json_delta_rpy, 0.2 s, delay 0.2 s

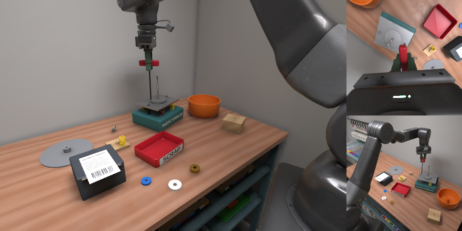R 685 -229 268, 0 -1 -100, -49 87 -1, 16. Base. Camera 183 348 402, 50 -76 -42, -83 -56 0

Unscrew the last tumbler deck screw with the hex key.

{"arm": {"position": {"x": 2.9, "y": 4.8, "z": -4.1}, "grip": 0.00}}
